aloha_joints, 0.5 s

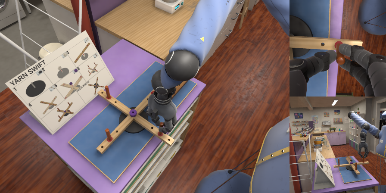R joints 127 7 -109 114 -61 29 24, 572 139 147, -2 -1 -100, -99 10 2, 3, tips 0 -13 177, 15 11 178, -15 14 178. Torso joints 591. Camera 408 523 908, 31 -50 -81, -85 -53 0
[2.210, 0.117, -1.910, 1.994, -1.073, 0.498, 0.416, 0.02, 0.000, -0.013, 0.177, 0.015, 0.011, 0.178, -0.015, 0.014, 0.178, 0.591]

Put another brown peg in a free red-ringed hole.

[2.211, 0.114, -1.923, 1.999, -1.058, 0.491, 0.422, 0.00, 0.000, -0.010, 0.176, 0.015, 0.010, 0.178, -0.015, 0.011, 0.178, 0.592]
